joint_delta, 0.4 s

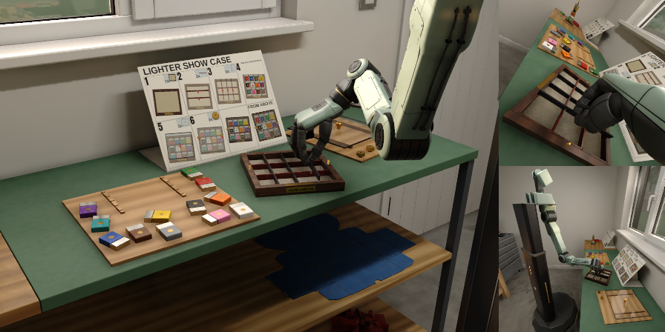R joints 82 17 87 44 -104 -85, 287 -443 50, 9 1 -100, 97 24 9, 0, tips 20 46 148, 31 64 150, 8 64 150, -14 51 68. Torso joints 684. Base. Camera 339 965 629, 7 -91 -40, -100 -8 1

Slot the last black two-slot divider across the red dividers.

R500499497501504493501t501510496i498495498m499494497r500500500 B500500500
